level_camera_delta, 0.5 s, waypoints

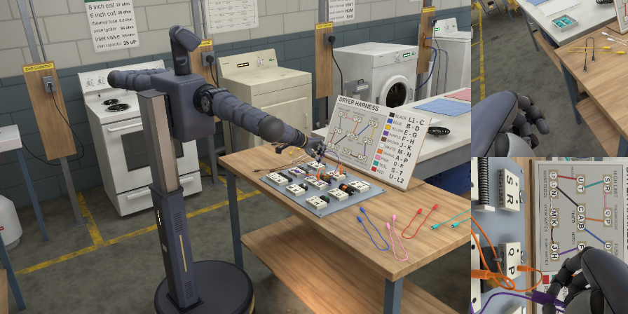R 329 735 1674, 62 75 -25, 41 -5 91, 0, tips 17 36 105, 19 56 107, 7 45 63, -10 42 56, -22 42 51. L -282 593 2292, 14 94 -31, -91 0 -42, 13, tips 17 -27 106, 18 -67 108, 6 -44 74, -10 -40 66, -21 -39 60. Base. Camera 865, -3 38 92, 100 8 0

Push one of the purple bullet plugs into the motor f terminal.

R558535416489478463500t503520487i504481486m500500500r500500500l500500501 L500500501t500500500i500500500m500500500r500500499l501500500 B500500500
